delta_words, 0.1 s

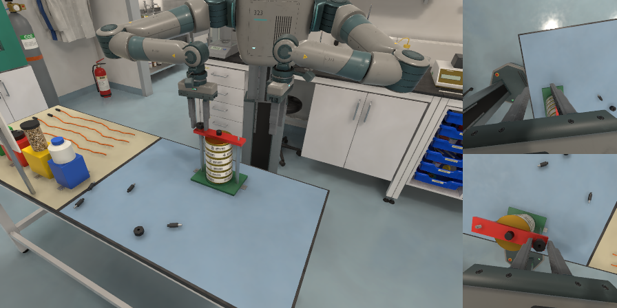R -109 482 875, 0 100 0, -94 0 33, 40. L 162 443 805, 1 100 0, -45 0 -89, 56. Base. Camera 712, 1 57 82, 100 -2 0

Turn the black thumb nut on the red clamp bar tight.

R right 0 ccw 6 L right 0 B500500500
